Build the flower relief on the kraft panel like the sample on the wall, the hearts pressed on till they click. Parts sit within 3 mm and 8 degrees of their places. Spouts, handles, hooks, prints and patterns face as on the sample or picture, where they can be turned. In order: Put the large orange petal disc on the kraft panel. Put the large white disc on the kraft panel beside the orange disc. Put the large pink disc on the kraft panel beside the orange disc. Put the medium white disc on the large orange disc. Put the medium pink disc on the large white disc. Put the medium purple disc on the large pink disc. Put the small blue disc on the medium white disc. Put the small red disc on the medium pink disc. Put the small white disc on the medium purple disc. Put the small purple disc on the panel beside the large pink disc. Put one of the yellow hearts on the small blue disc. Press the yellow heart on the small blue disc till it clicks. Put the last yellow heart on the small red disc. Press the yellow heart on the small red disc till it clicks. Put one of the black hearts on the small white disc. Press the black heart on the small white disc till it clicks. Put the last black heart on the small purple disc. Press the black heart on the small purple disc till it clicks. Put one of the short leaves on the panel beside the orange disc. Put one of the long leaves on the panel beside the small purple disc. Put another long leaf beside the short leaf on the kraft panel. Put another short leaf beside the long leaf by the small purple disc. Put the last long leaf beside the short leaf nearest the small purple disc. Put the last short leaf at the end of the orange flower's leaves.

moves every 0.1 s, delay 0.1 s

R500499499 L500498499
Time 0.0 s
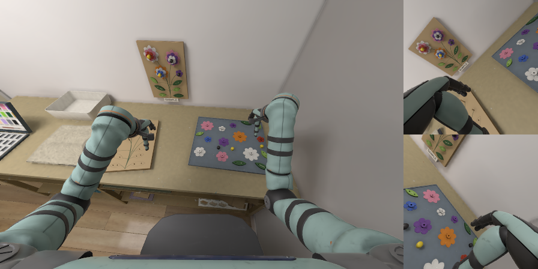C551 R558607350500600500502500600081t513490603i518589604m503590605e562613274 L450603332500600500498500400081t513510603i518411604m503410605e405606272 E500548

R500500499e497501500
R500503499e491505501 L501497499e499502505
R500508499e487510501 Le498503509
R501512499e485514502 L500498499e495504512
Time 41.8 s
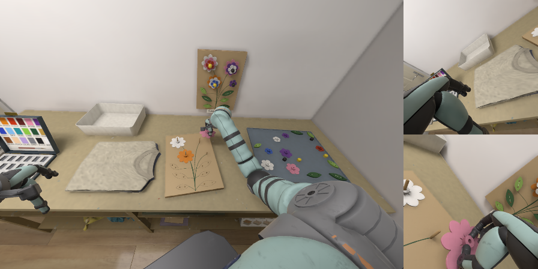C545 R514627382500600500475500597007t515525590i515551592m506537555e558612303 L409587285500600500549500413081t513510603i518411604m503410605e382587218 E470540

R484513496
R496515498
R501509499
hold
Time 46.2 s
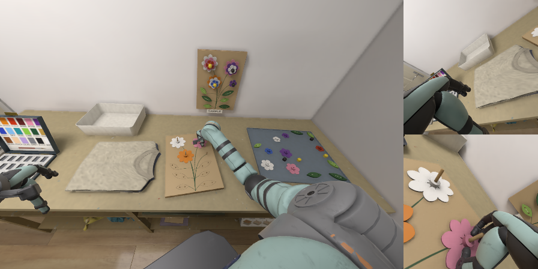C545 R506645380500600500468500595015t514521590i514558591m506538554e557615300 L409587285500600500549500413081t513510603i518411604m503410605e382587218 E470540

R501470499m500499503
R502457498500501500500m500498506
R514460494500503500500t500498500i500502500m500499506
R533475487500506500500m500500505
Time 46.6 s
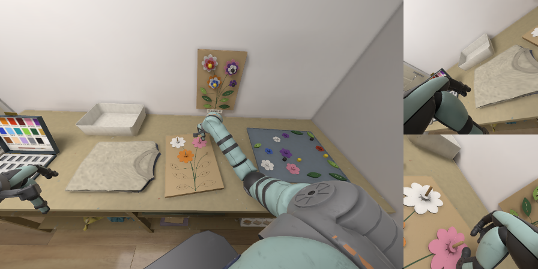C545 R507631380500600500469500595014t513521590i514558591m506537558e556613302 L409587285500600500549500413081t513510603i518411604m503410605e382587218 E470540

R547489482500508500500
R552496480500509500500
R552499480499510500500
R552500480499510499500e529505477
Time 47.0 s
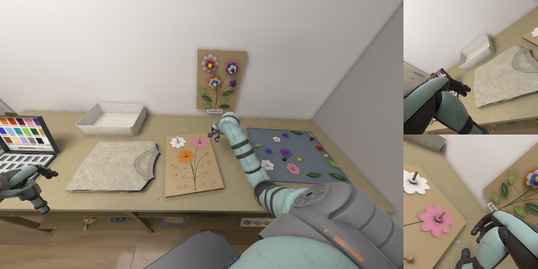C545 R527627372499600501481499598017t513519590i514560591m506537562e564617295 L409587285500600500549500413081t513510603i518411604m503410605e382587218 E470540

R552500481500510499500e529503476
R552499482500509500500m500500501
R553499483499509500500
R553500484499510499500
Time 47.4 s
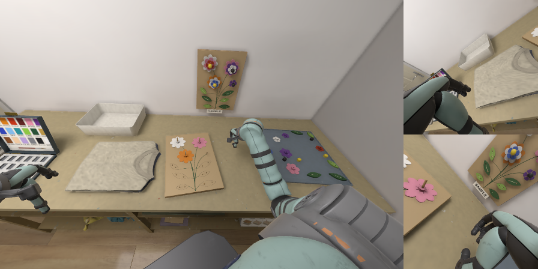C545 R549627364499600501495499600017t513519590i514560591m506537562e577619283 L409587285500600500549500413081t513510603i518411604m503410605e382587218 E470540

R553501485500510499500
R552502484500510500500
R551505482500510500500
R549508479500509499500
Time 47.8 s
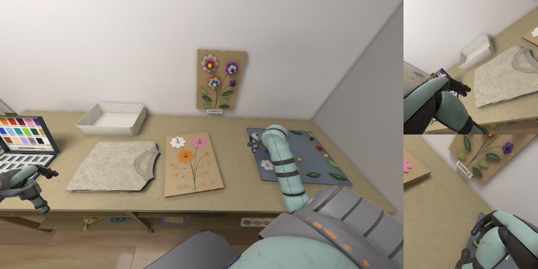C545 R573628357499600500510500599017t513519590i514560591m506537563e587618272 L408587285500600500549500413081t513510603i518411604m503410605e382588218 E470540

R546511477500508499500
R543512476500508499500
R533514481500507499500
R517517490
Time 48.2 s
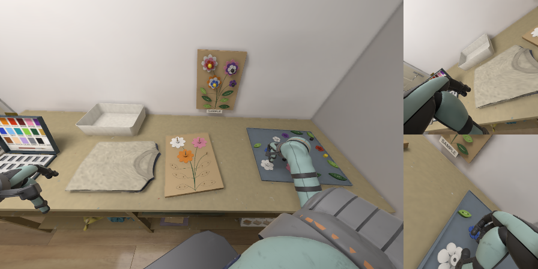C545 R592633347500600501523499597017t513519590i514560591m506537563e593616257 L408587285500600500549500413081t513510603i518411604m503410605e382588218 E470540

R505514497499501500500
hold
R500500499
hold
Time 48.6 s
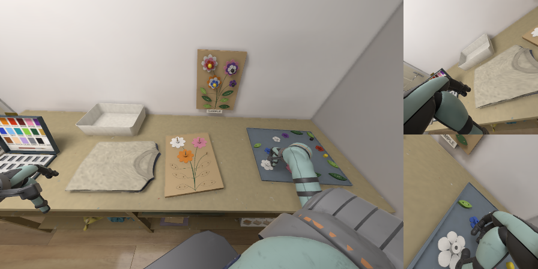C545 R595638346500600500525500597017t513519590i514560591m506537563e593616253 L408587285500600500549500413081t513510603i518411604m503410605e382588218 E470540

hold
R500505499
R500512499e492505497
R500515499
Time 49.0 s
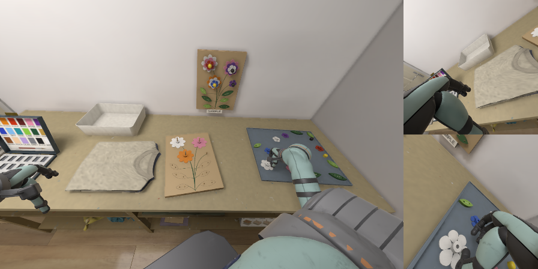C545 R595641346500600500525500597017t513519590i514560591m506537563e592617253 L408587285500600500549500413081t513510603i518411604m503410605e382588218 E470540

R500516499
R499514499501500500500
R500509499
R500504499
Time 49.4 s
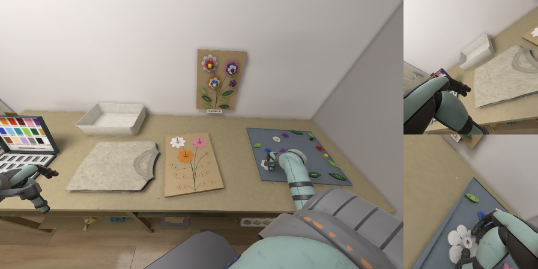C545 R595648346500600500525500597017t513519590i514560591m506537563e589618251 L408587285500600500549500413081t513510603i518411604m503410605e382588218 E470540

R500500499
hold
Rt501502501i500498501
Rt501504501i500495501
hold
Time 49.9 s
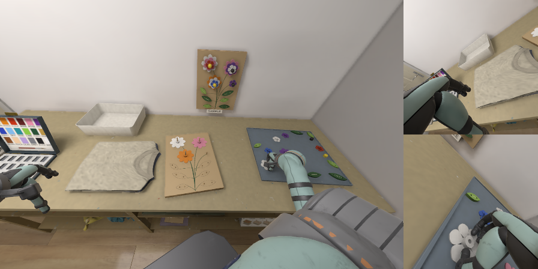C545 R595648346500600500525500597016t514520590i514559592m506537563e589618251 L408587285500600500549500413081t513510603i518411604m503410605e382588218 E470540

Rt501503500i501495500
Rt500500499i501494500
Rt500497500i501494500
Ri500495500
